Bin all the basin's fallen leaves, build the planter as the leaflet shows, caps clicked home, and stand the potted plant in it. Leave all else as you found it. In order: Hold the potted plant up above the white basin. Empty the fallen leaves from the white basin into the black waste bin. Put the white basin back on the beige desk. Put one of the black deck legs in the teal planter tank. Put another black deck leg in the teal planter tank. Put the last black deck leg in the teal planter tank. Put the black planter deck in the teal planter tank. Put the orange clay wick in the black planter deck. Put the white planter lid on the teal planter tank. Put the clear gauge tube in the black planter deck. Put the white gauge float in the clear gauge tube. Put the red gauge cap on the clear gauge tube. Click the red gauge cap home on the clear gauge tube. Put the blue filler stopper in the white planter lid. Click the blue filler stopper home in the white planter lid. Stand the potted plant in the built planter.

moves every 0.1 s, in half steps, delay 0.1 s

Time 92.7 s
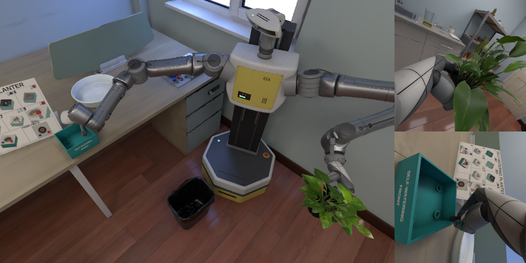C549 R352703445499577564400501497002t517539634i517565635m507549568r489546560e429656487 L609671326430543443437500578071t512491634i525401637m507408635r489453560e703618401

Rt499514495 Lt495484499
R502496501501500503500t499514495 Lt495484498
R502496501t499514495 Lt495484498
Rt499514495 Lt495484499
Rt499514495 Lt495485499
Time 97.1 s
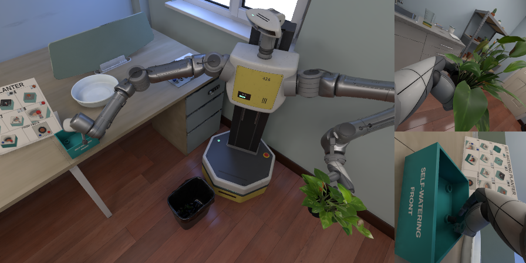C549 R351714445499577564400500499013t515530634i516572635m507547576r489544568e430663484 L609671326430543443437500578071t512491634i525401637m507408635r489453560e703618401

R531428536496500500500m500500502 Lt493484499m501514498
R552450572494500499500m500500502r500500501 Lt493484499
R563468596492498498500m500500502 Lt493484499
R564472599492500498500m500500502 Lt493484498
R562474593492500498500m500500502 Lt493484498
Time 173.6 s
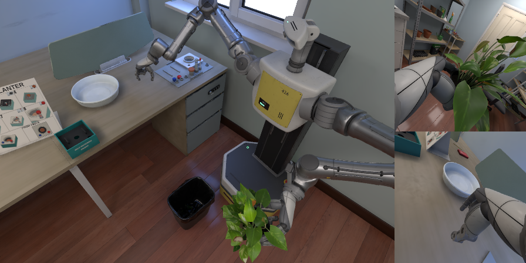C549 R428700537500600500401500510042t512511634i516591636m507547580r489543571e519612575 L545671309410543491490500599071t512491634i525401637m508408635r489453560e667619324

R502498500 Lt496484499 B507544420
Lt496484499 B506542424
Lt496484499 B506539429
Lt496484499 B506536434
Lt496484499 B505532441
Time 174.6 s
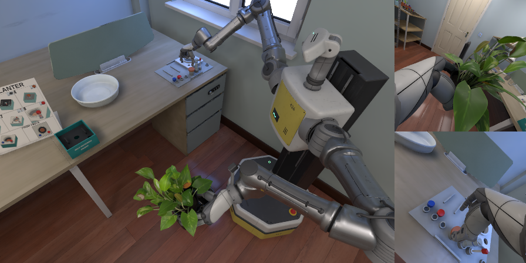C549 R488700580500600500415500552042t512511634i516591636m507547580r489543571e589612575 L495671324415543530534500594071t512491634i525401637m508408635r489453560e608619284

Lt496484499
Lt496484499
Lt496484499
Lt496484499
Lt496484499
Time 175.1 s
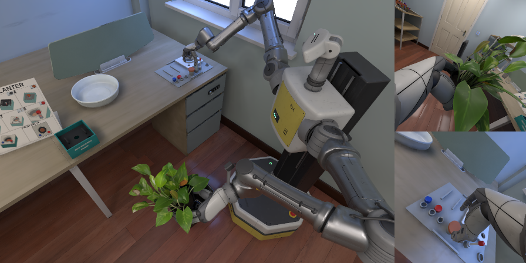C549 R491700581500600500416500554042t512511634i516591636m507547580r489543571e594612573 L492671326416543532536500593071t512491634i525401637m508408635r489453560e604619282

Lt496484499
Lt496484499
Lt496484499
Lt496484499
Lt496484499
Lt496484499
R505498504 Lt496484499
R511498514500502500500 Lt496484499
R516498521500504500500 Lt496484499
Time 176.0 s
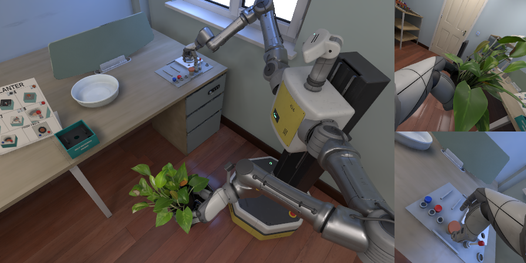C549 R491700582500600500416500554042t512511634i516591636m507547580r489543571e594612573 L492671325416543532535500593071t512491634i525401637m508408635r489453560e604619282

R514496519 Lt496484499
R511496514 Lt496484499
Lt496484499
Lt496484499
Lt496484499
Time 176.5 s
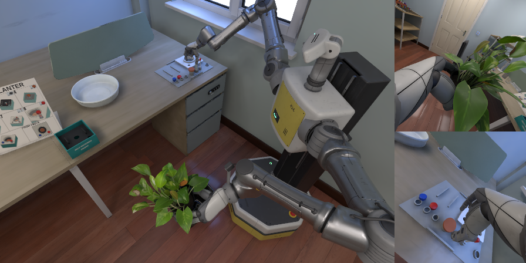C549 R493700586500600500417500556042t512511634i516591636m507547580r489543571e595610572 L492671325416543532535500594071t512491634i525401637m508408635r489453560e604619282

Lt496484499
Lt496484499
Lt496484499
Lt496484499
Lt496484499
Lt496484499
Lt496484499
R502502499502502499500 Lt496484499
R502510499507502496500 Lt496484499
R500522500512500493500 Lt496484499
R500536500515500490500 Lt496484499
R500544500514500491500 Lt496484499
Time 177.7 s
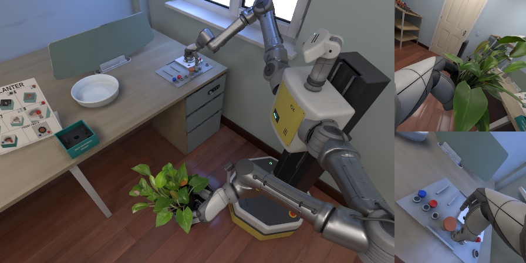C549 R493703586504600506417500556042t512511634i516591636m507547580r489543571e593612573 L492671325416543532535500594071t512491634i525401637m508408635r489453560e604619282

R502546499508500495500 Lt496484499
R502542499 Lt496484499
R502532499 Lt496484499
R503520501 Lt496484499
Lt496484499
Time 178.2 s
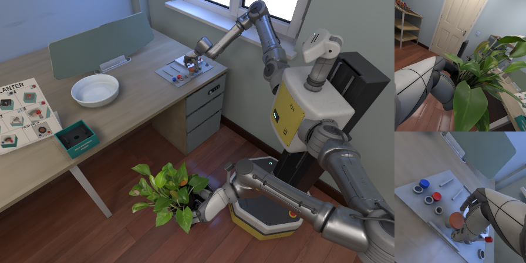C549 R493714586508599511417500556042t512511634i516591636m507547580r489543571e589620576 L492671325416543532535500593071t512491634i525401637m508408635r489453560e604619282

Lt496484499
Lt496484499
Lt496484499
Rt500501500i500497500 Lt496484499
Rt500503500i500495500 Lt496484499
Lt496484499
Rt500503500i500495500 Lt496484499
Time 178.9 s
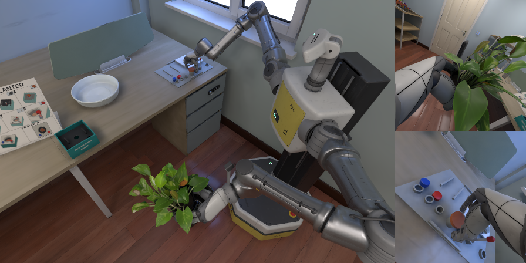C549 R493715586508599511417500556038t512513634i516587636m507547580r489543571e588620576 L492671325416543532535500593071t512491634i525401637m508408635r489453560e604619282

Rt500502500i500495500 Lt496484499
Rt500502500i500495500 Lt496484499
Rt500502500i500495500 Lt496484499
Rt500502500i500494500 Lt496484499
Rt500503500i500494500 Lt496484499
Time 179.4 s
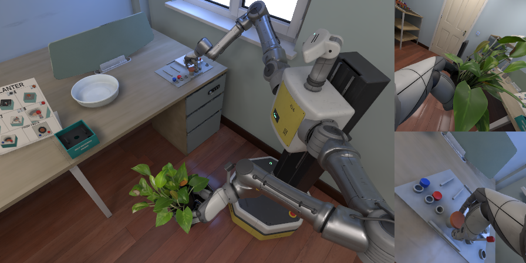C549 R493715586508599511417500556032t513516634i516580636m507547580r489543571e588620576 L492671325416543532535500593071t512491634i525401637m508408635r489453560e604619282

Rt500504500i500494500 Lt496484499
Rt501504500i500499500 Lt496484499
Rt501504500 Lt496484499
Rt501504500 Lt496484499
Ri501492499 Lt496484499
Rt500508499i501486498m500500497r500500497 Lt496484499
Rt501513498i502482496 Lt496484499
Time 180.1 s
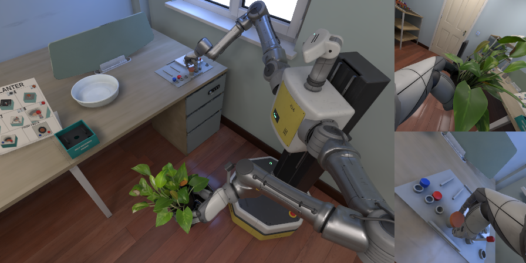C549 R493715586508599511417500556026t514520634i516578636m507547580r489543571e588620576 L492671325416543532535500593071t512491634i525401637m508408635r489453560e604619282

Rt501514498m500500496r500500497 Lt496484499
R503498498t501514498m500500497r500500497 Lt496484499
Rt501514497m500500497r500500497 Lt496484499
Rt501514497m500500497r500500497 Lt496484499
Rt501513497m500500497r500501497 Lt496484499
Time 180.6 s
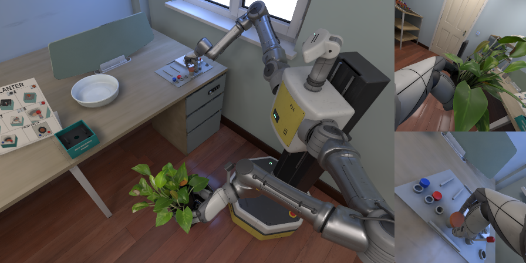C549 R493715586508599511417500556025t514521634i516576636m507547574r489544566e588620576 L492671325416543532535500593071t512491634i525401637m508408635r489453560e604619282

R503492498t501513498m500500497r500501497 Lt496484499
R503478498t501513498m500500497r500501497 Lt497484499
R503458498t500513498m500500497r500501497 Lt497484499
R503436498t501513498m500501497 Lt497484499
R502420499t501514497r500501499 Lt497484499
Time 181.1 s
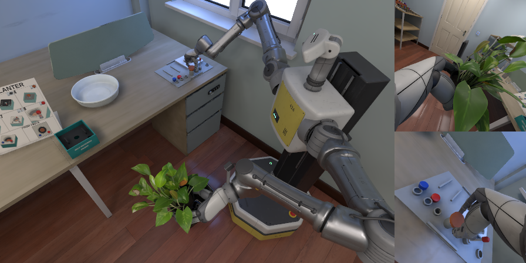C549 R493710586508599511417500556025t514520634i516576636m507547570r489545561e589618576 L492671325416543532535500594071t512491634i525401637m508408635r489453560e604619282

R502414499t501514497r500501499 Lt497484499
R502416499t501514497m500501499 Lt497484499
R502424499502500499500t501514498 Lt497484499
R502440499t501514498 Lt497484499
R502460499t501514498 Lt497484499
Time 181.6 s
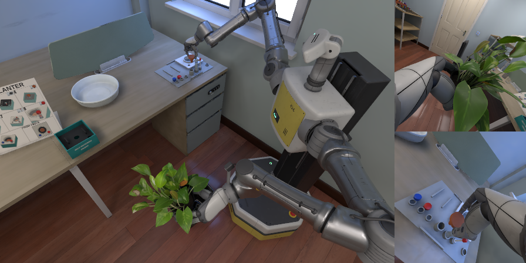C549 R493689586508599512417500556026t514520634i516575636m507549568r489546560e595609572 L492671325416543532535500594071t512491634i525401637m508408635r489453560e604619282

R503474501t501515498 Lt497484499
Rt501515498 Lt497484499
Rt501515498 Lt497484499
Rt501515497 Lt497484499
Rt501515497 Lt497484499
R502498499t501515497i502486496 Lt497484499 B500499502
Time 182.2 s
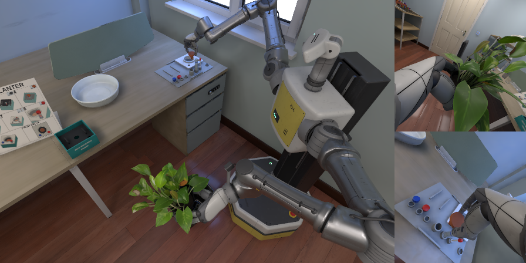C549 R493685586508599512417500556026t514520634i516575636m507549567r489546560e596607571 L492671325416543532535500593071t512491634i525401637m508408635r489453560e604619282

Rt501514497 Lt497484499 B500496508
Rt501514498 Lt497484499 B499490516
Rt501515498 Lt497484499 B499484526
R502500503t501515498 Lt497485499 B499479536
Rt501515497i501486497 Lt497485499 B499474545
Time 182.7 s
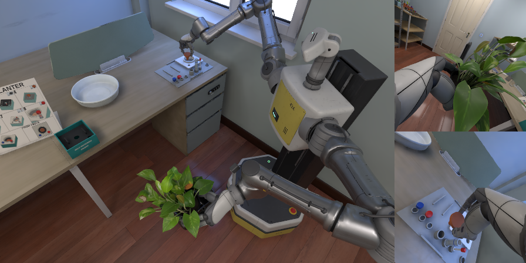C549 R484685582507599512414500551026t514520634i517575635m507549567r489546560e590607573 L498671322414543527530500595071t512491634i525401637m508408635r489453560e610619284

Rt501515497 Lt497484499 B498469552
Rt501515497 Lt497484499 B498464560
Rt501515498 Lt497484499 B499460567
Rt501514498 Lt497484499 B499457572
Rt501514498 Lt497485499 B499455576
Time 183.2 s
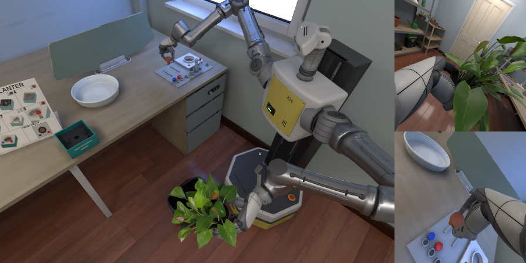C549 R453685566505599513405500532026t514520634i516576635m507549567r489546560e560608579 L522671314410543508509500600071t512491634i525401637m508408635r489453560e637619300

Rt501514498 Lt497485499 B499453580
Rt501515498 Lt497484499 B499451583
Rt501515498 Lt497484499 B499451584
Rt501515497 Lt497484499 B499451583
Rt501515497 Lt497484499 B499451583
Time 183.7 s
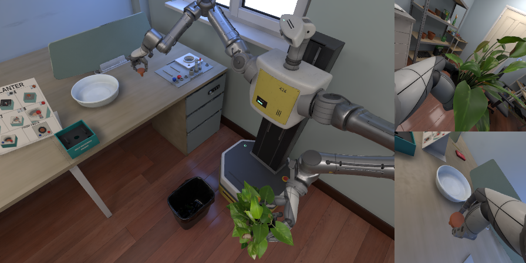C549 R416685532501599514400500503026t514520634i516575635m507549567r489546560e515608576 L556671312412543481479500598071t512491634i525401637m508408635r489453560e670619331

Rt501515497 Lt497485499 B499452581
Rt500514498 Lt497485499 B499454577
Rt500514498 Lt497484499 B499457573
Rt500514498 Lt497484499 B499460567
Rt500515497 Lt497484499 B499464561
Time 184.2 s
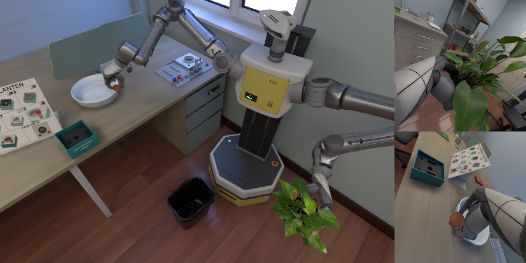C549 R391685490497599514403500474026t514520634i516575635m507549567r489546560e474608560 L588671319421543457453500588071t512491634i525401637m508408635r489453560e692619370

Rt500515497 Lt497485499 B499468554
Rt500515497 Lt497484499 B499473547
Rt500515497 Lt497484499 B499478538
Rt500515498 Lt497484499 B499483528
Rt500515498 Lt497485499 B499489519
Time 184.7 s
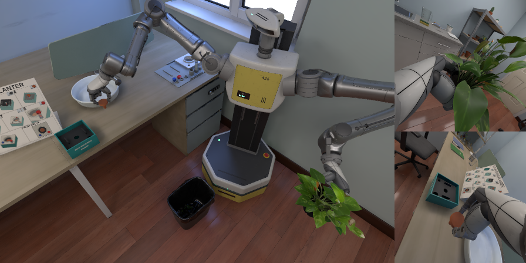C549 R383685462494599513409500458026t514520634i516575635m507549567r489546560e450608544 L606671327429543444438500579071t512491634i525401637m508408635r489453560e700619399

Rt500515498 Lt497485499 B499495510
Rt500515497 Lt497484499
Rt500515497 Lt497484499
Rt500515497 Lt497484499
Rt500515497 Lt497484499
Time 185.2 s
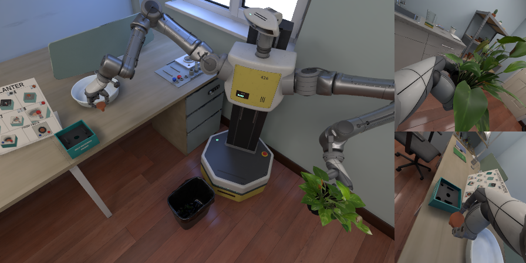C549 R382685458494599513410500456026t514520634i516575635m507549567r489546560e446607540 L609671329431543442436500577071t512491634i525401637m508408635r489453560e702619404

Rt500515497 Lt497485499
Rt500515497 Lt497485499
Rt500515497 Lt497484499
Rt500515497 Lt497484499
Rt500515497 Lt497484499
Rt500515497 Lt497484499
R498500499t500515498 Lt497484499
R488506489t499515498 Lt497485499
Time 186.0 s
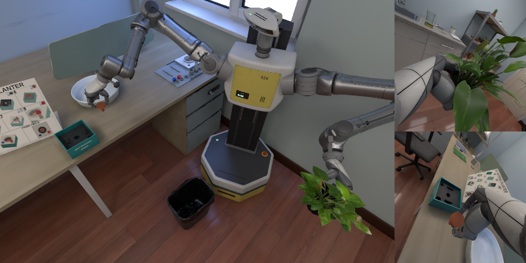C549 R382685458494599513410500456026t514520634i516575635m507549567r489546560e446607540 L609671329431543442436500577071t512491634i525401637m508408635r489453560e701619404

R473512479t499515497 Lt497485499
R456522463t499515497 Lt497484499
R442530453t499515497 Lt497484499
R433534443499502502500t499515497 Lt497484499
R431536442t499515497 Lt497484499
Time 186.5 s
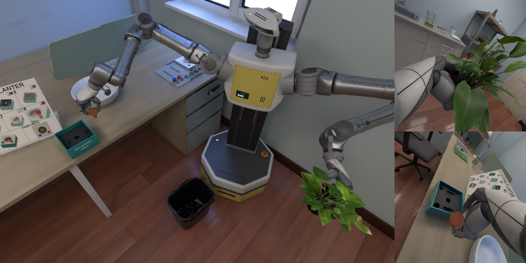C549 R371691449495599513410501456026t514520634i516575635m507549567r489546560e437620534 L609671329431543442436500577071t512491634i525401637m508408635r489453560e701619404

R431536442t499515497 Lt497484499
R435532444t499515497 Lt497485499
R441530450t499515497 Lt497485499
R450524457t499515497 Lt497484499
R466516470t499515497 Lt497484499
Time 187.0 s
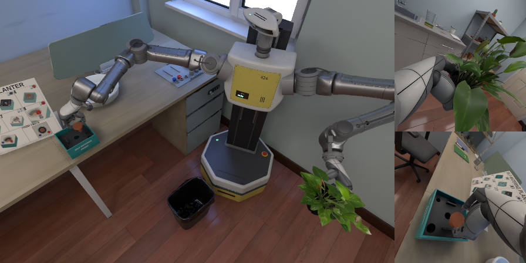C549 R354700434495599513410501456026t514520634i516575635m507549567r489546560e427645518 L609671329431544442436500577071t512491634i525401637m508408635r489453560e702618404

R482506483t499515497 Lt497484499
R494500494t499515497i503486497 Lt497484499
R498496499499502502500t499515497 Lt497485499
Rt499515497 Lt497485499
Rt499514498 Lt497484499
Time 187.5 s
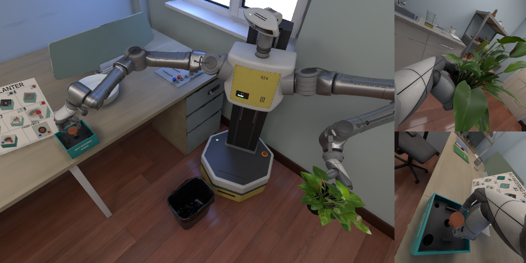C549 R350702431494599513410500457026t514520634i517576636m507549567r489546560e426651510 L609671329431543442436500577071t512491634i525401637m508408635r489453560e702618404

Rt499514498 Lt497484499
Rt499514498 Lt497484499
R504496502t499515497 Lt497484499
Rt499515497i501486497 Lt497485499
Rt499515497 Lt497485499
Rt499514497 Lt497484499
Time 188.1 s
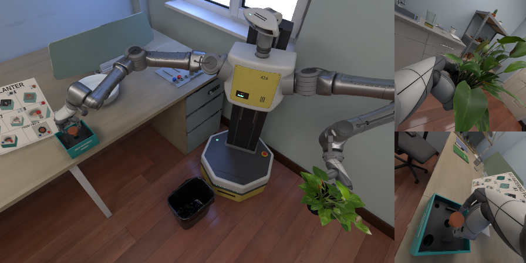C549 R350702431494599513410500457026t514520634i517576636m507549567r489546560e426651510 L609671329431543442436500577071t512491634i525401637m508408635r489453560e702619404

R502500501t499514497 Lt497484499
R499508502t499514497 Lt497484499
R497516501t499514498 Lt497484499
R500518500t499514498 Lt497485499
R502516501t499514498 Lt497485499
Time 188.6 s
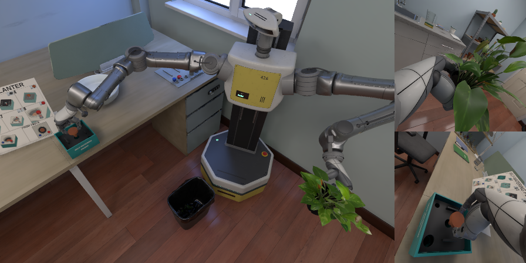C549 R349704431494599513410500457026t514520634i517576636m507549567r489546560e426652510 L609671329431543442436500577071t512491634i525401637m508408635r489453560e702619404

R503510504t499515497 Lt497484499
R503506504t499515497 Lt497484499
Rt500515497 Lt497484499
Rt500514497 Lt497485499
Rt500514497 Lt497485499
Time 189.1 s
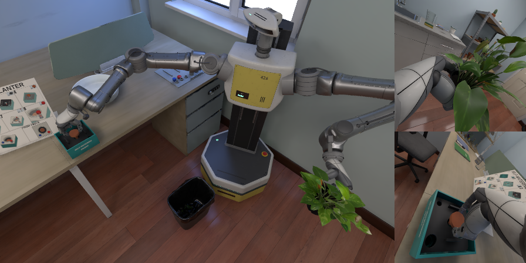C549 R349708431494599513410500457026t514520634i517576636m507549567r489546560e426654510 L609671329431543442436500577071t512491634i525401637m508408635r489453560e702619404

R502496501t500514497 Lt497484499
R502498501t500514498 Lt497484499
R502506501t500514498 Lt497484499
R502514501t500514498 Lt497484499
R502518501t500515498 Lt497485499
R502518501t500515498 Lt497485499
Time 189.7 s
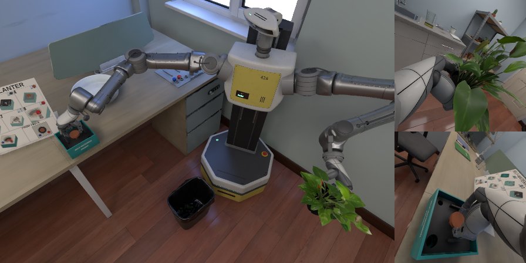C549 R349710431494599513410500457026t514520634i517576636m507549567r489546560e426654510 L609671329431543442436500577071t512491634i525401637m508408635r489453560e702619404

R504516502t500515497 Lt497484499
R504510502t500515497 Lt497484499
Rt500515497 Lt497484499
R502498501t500514497 Lt497484499
Rt500514497 Lt497485499
Rt500514497 Lt497485499
Rt500515498 Lt497484499
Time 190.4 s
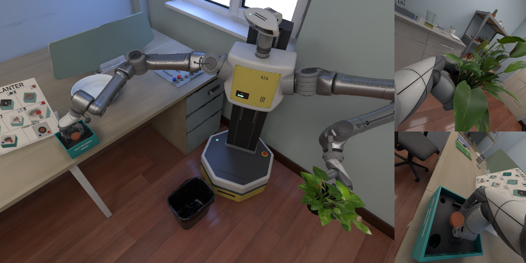C549 R349713431494599513410500457026t514520634i517576636m507549567r489546560e426656509 L609671329431543442436500577071t512491634i525401637m508408635r489453560e702618404

Rt500509499i501491498 Lt497484499
Rt500501500i500499500 Lt497484499
Rt500499500i500501500 Lt497485499
R501496503 Lt497485499
Ri500501500 Lt497484499
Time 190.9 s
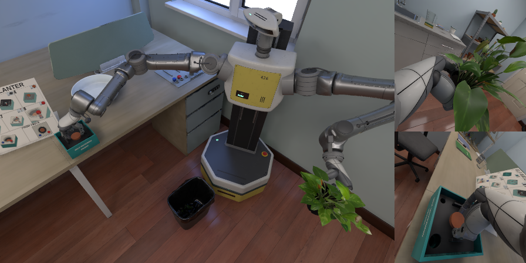C549 R349713431494599513410500457028t513518634i517577636m507549567r489546560e426656509 L609671329431543442436500577071t512491634i525401637m508408635r489453560e702619404

Rt500499500i500501500 Lt497484499
R504496502t499496500i500504500 Lt497484499
Rt499492500i500511500m500499505r500498504 Lt497485499
R502496501t499495500i500509500m500499506r500499506 Lt497485499
R502496501t500498500m500500506r500500507 Lt497484499
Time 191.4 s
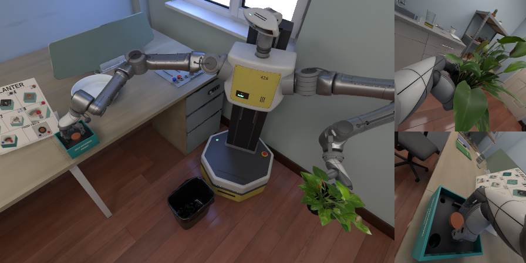C549 R349713431494599513410500457035t513514634i517583636m507548570r489545562e426656510 L609671329431543442436500577071t512491634i525401637m508408635r489453560e702619404

Rm500500507r500499506 Lt497484499
Ri500505500r500499505 Lt497484499
Rm500499505 Lt497485499
Rt500497500i500505499r500499502 Lt497485499
Ri499506499 Lt497484499m499514498
Rm500500501 Lt497484499
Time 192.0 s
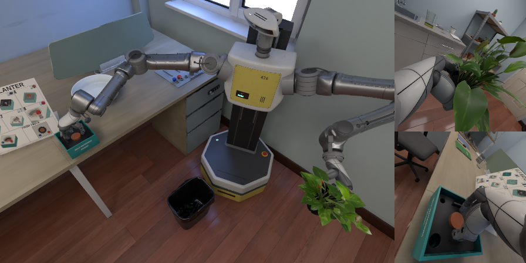C549 R349713431494599513410500457034t513515634i516584635m507547579r489544571e426656510 L609671329431543442436500577071t512491634i525401637m508408635r489453560e702619404

R502494501t499496500 Lt497484499
R502482501i500506500e498490495 Lt497485499
R501466507498498499500t499495500i500506501e500478504 Lt497484499m500515497
R499458531496490498500 Lt497484498
R498460558495482497500t500501500i500499500 Lt497484499m500514498
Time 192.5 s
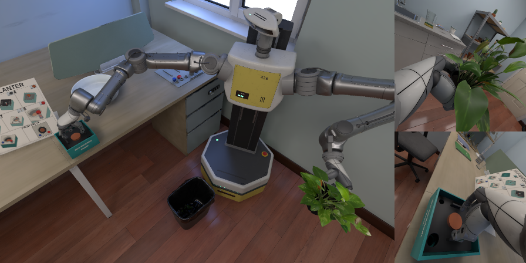C549 R349710431494599512410500457040t512512634i516590635m507547580r489543571e426653510 L609671329431543442436500577071t512491634i525401637m507408635r489453560e702619404

R498472583494476494500t501504500i501496500 Lt497484499
R499480595492472493500 Lt497484499
R497484598490470493500i500498500 Lt496484499m500515497
R497484594490472493500i500499500 Lt496484499
R496486584492476493500 Lt496484499
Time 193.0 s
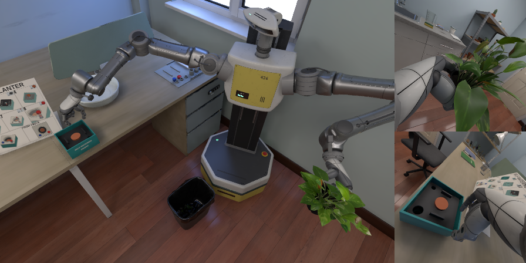C549 R348704451496600505421500438037t513514634i516587635m507547580r489543571e430637528 L609671329431543442436500577071t512491634i525401637m507407635r489453560e702619404

R497488569494480494500 Lt496484499m500514498
R498490549497486496500 Lt496484499
R501492532499490497500 Lt496484499
Lt496484499
Lt496484498
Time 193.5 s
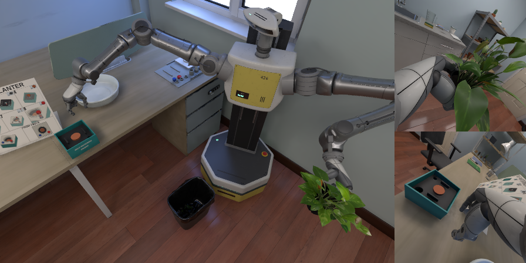C549 R347702466500600500432500426036t513515634i516587635m507547580r489543571e434627532 L609671329431543442436500577071t512491634i525401637m507408635r489453560e702619404

Lt496484498
Lt496484498
Lt495484499
Rt499497501i501504501m500500506 Lt495484499i500501500
Rt498489501i504512501m499503524 Lt495484499
Rt497481500i506521500m498527546 Lt495484499
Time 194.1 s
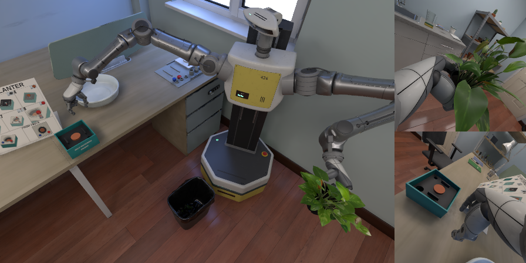C549 R348702466500600500433500426039t512513634i517589636m507547584r489543571e434627532 L609671329431543442436500577071t512491634i525401637m507407635r489453560e702619404

Rt497479499i506520499m499554548 Lt495484499
Rt498485498i506513498m500555529 Lt495484499
Rm502540509 Lt495484498
Rm502519500 Lt495484498
Lt495484498
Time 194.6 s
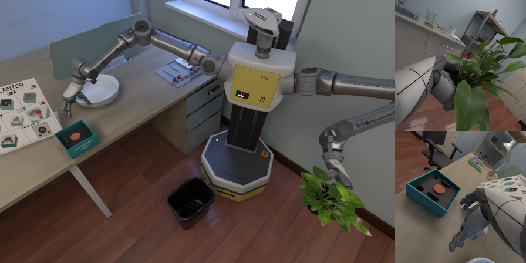C549 R348702466500600500433500426103t509490633i525612635m506607636r489543571e434627532 L609671329431543442436500577071t512491634i525401637m507407635r489453560e702619404

Lt494484499m501515497
Lt494484499 B500501499
Rm500501500 Lt494484499 B500503494
Lt494484499i500499500m500514498 B501508486
Lt494484499 B502513476
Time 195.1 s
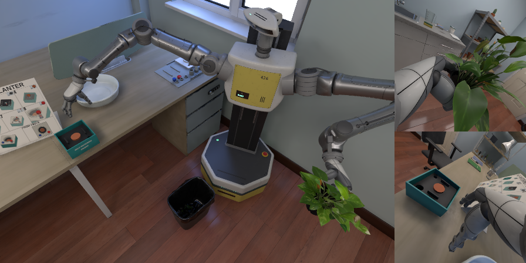C549 R348702469500600501432501427104t509490633i526612635m507612636r489543571e435627533 L607671328430543443437500578071t512492634i525401637m508408635r489453560e701619403

Lt494484499 B502518467
Lt494484499 B503523458
Lt494485498 B504528450
Lt494485498 B504532443
Lt494485498 B505535437
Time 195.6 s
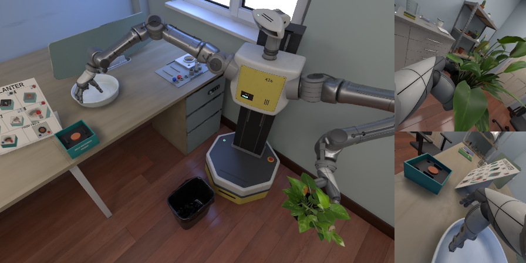C549 R356702498500600500422501437104t509490633i526612635m507613636r489543571e449627547 L592671321423543454449500586071t512491634i525400637m508407635r489453560e696619384

Lt494485499 B506538431
Lt494485499 B507540425
Lt494485499 B507542421
Lt495484499 B507544418
Lt495484499 B508546416
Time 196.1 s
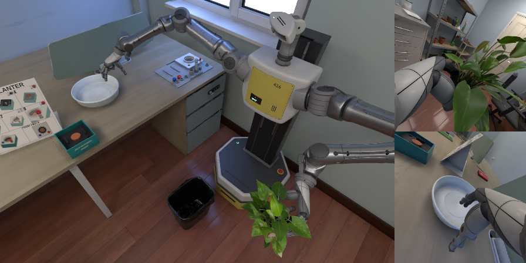C549 R380702547500600500408500460104t509490633i526612635m507613636r489543571e482627569 L561671314413543476474500596071t512492634i525400637m508408635r489453560e679619348

Lt495484499 B508546416
Lt495484499 B508546416
Lt495484499 B507545417
R502498502 Lt495485499 B507544419
Lt495485499 B507542424
